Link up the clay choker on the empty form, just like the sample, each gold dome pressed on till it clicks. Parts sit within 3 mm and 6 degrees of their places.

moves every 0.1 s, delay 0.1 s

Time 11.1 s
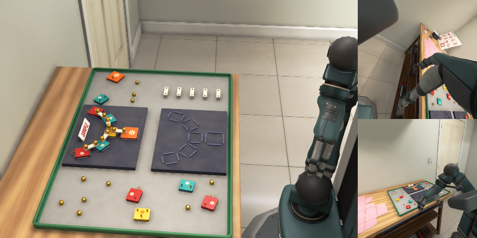C541 R577690439500600500455500411096t515488623i521606624m504606625e612707517

hold
R500499500
R500495500e500495500
R500489500e500489500
R500484500e501483501
R500480500e500480500
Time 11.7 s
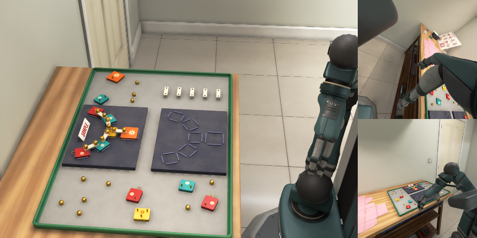C541 R577688439500600500455500411096t515488623i521606624m504606625e612705517

R500475500e499478497
R500473500e498477496
R500475500e499477497
R500477500e500478500
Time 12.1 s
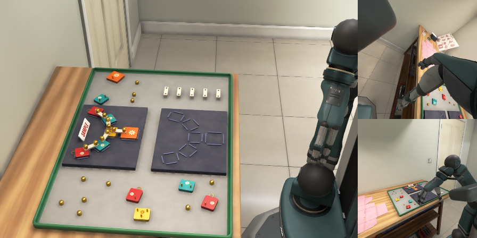C541 R577678439500600500455500411096t515488623i521606624m504606625e611696516

R500478500e500478501
R500478500e500478500
R500477501e500478500
R500478500e500478501
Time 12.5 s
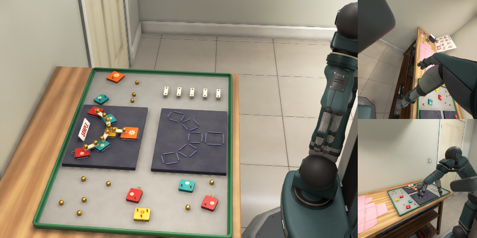C541 R577669439500600500455500411096t515488623i521606624m504606625e611687516

R500478500e500478501
R500478500e500478500
R500478500e500478501
R500479500e501478501
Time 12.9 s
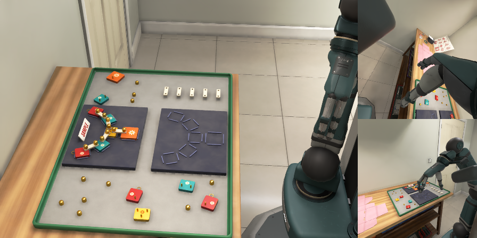C541 R577659439500600500455500411096t515488623i521606624m504606625e611678516

R500478501e500478501
R500478500e500478500
R500477500e500478499
R500479500e500478500
